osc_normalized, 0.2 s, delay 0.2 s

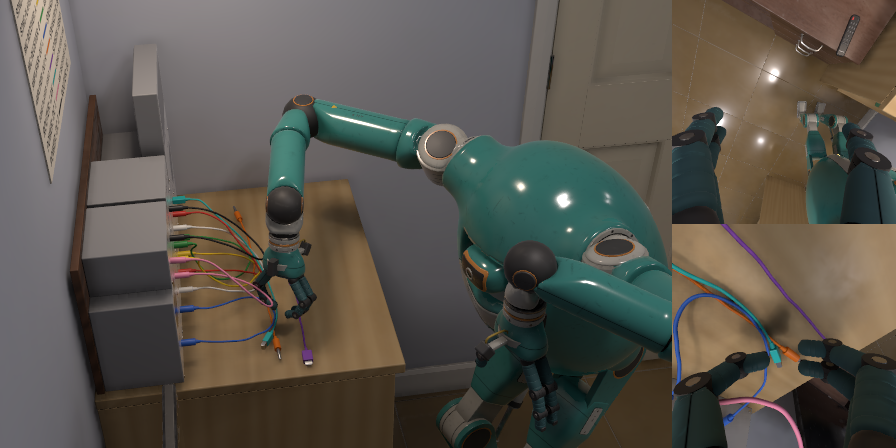R 464 -245 54, 14 14 -98, -45 89 6, 27, tips 0 -23 129, 12 21 131, -12 22 130. L 366 311 262, 0 0 -100, 0 -100 0, 126, tips 0 75 145, 12 -74 147, -12 -74 147. Base. Camera 1128 1046 1305, -43 -69 -58, -85 53 -1

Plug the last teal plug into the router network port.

[0.066, 0.024, -0.035, -0.015, 0.006, 0.096, 0.57, 0.000, 0.000, 0.000, 0.000, 0.000, 0.000, 0.000, 0.000, 0.000, 0.000, 0.000, 0.000, 0.000, 0.000, 0.000, -1.00, 0.000, 0.000, 0.000, 0.000, 0.000, 0.000, 0.000, 0.000, 0.000, 0.000, 0.000, 0.000]
